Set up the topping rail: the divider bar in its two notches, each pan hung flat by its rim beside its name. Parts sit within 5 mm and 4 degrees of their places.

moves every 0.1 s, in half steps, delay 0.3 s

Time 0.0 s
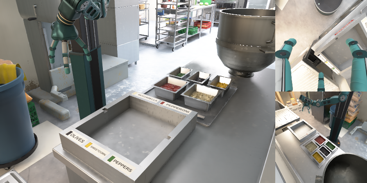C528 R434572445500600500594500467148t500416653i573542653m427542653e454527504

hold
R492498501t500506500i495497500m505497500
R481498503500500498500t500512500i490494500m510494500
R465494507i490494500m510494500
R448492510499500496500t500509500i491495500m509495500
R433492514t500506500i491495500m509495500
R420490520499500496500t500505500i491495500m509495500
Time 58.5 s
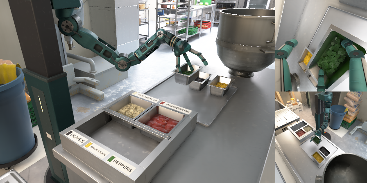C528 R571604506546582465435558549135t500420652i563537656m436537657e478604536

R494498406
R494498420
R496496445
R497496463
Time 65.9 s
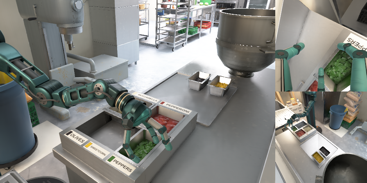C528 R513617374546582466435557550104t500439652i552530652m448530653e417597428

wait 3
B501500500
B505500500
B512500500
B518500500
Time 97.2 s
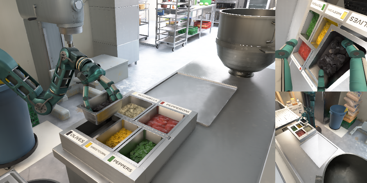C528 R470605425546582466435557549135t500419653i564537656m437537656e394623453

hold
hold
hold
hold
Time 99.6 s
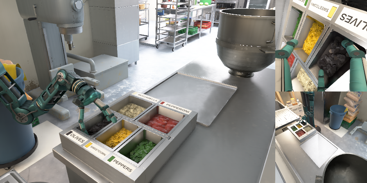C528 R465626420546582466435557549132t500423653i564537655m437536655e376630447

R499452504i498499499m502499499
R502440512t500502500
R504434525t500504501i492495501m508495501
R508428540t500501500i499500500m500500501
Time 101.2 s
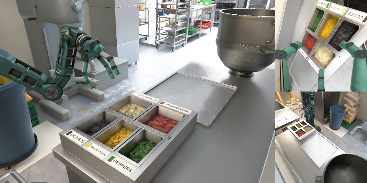C528 R469587442546582466435557549119t500432652i558534652m442534652e404609463

hold
hold
hold
hold
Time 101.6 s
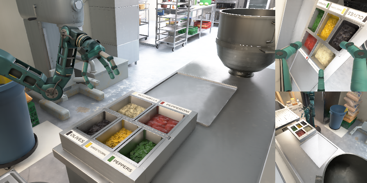C528 R469587442546582466435557549119t500432652i558534652m442534652e404609463

hold
hold
hold
hold
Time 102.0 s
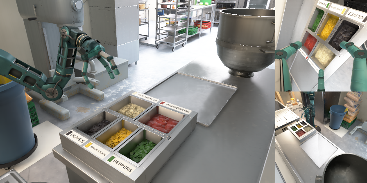C528 R469587442546582466435557549119t500432652i558534652m442534652e404609463

done
